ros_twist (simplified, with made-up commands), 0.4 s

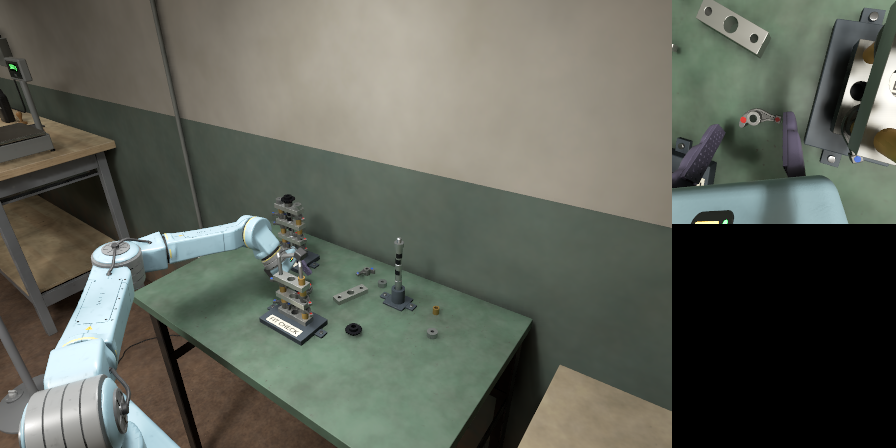R 660 150 48, 23 -52 -82, -92 -40 -1, 72. Base. Camera -26 -592 767, 67 58 -47, 63 -77 -5

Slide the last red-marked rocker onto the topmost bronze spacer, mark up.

twist: {linear: {x: 0.012, y: -0.003, z: -0.054}, angular: {x: 0.00, y: 0.00, z: 0.15}}
gripper: {position: 0.072}
cmd_vel: {linear: {x: 0.000, y: 0.000}, angular: {z: 0.000}}
